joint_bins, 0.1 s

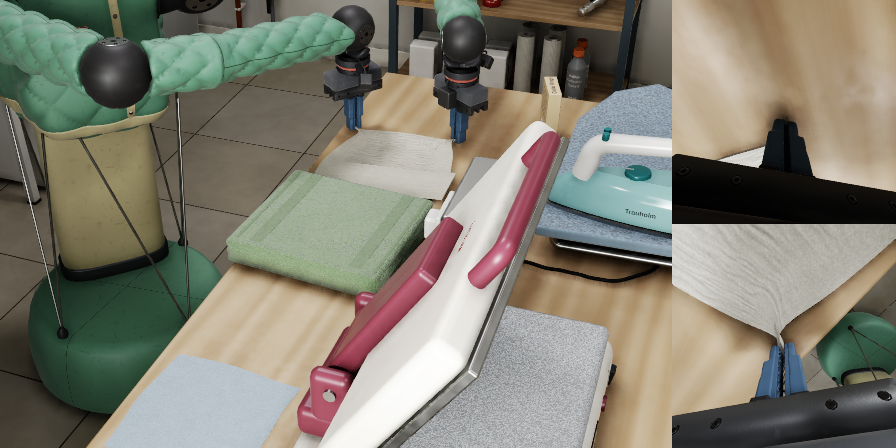R joints 95 -18 -95 90 -86 83 102, 457 456 13, -1 1 -100, 10 -100 -1, 4. L joints -31 94 28 112 91 -86 125, 599 622 12, -1 1 -100, 98 20 -1, 3. Torso joints 491. Camera 2087 -273 957, -77 32 -56, 40 92 -2

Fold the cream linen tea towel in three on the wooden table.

125 132 133 130 131 124 126 1 127 136 127 126 133 123 124 12 128
